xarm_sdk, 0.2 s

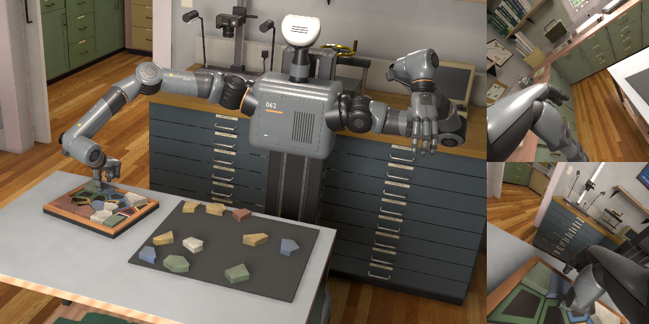R 375 -557 50, -14 -6 -99, -98 15 13, 26, tips 16 16 124, 26 74 125, 6 44 65, -13 42 58. L 370 401 384, 0 0 -100, -96 -29 0, 96, tips 17 13 122, 29 -106 123, 6 -107 125, -18 -107 121. Base. Camera 1947 373 990, -87 -25 -42, -30 95 6
right.set_servo_cartesian([375.4, -557.0, 50.4, 172.3, -4.4, -97.9])
right.set_gripper_position(234)
right.move_thumb(16.5, 16.2, 123.8)
right.move_index(26.0, 73.8, 125.3)
right.move_middle(5.6, 44.4, 64.7)
right.move_ring(-13.4, 41.8, 57.7)
left.set_servo_cartesian([370.5, 400.9, 384.0, 180.0, 0.0, -73.1])
left.set_gripper_position(850)
left.move_thumb(16.9, 12.7, 122.0)
left.move_index(29.1, -106.0, 123.5)
left.move_middle(5.6, -106.9, 124.6)
left.move_ring(-18.0, -107.0, 121.0)
base.move(0.0, 0.0, 0.0)

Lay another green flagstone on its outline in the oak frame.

right.set_servo_cartesian([377.1, -553.8, 65.2, 172.3, -4.4, -97.4])
right.set_gripper_position(408)
right.move_thumb(16.5, 1.2, 123.8)
right.move_index(27.0, 89.8, 125.3)
right.move_middle(5.6, 43.8, 70.9)
right.move_ring(-13.5, 40.1, 62.9)
left.set_servo_cartesian([370.4, 401.1, 384.0, 180.0, 0.0, -73.1])
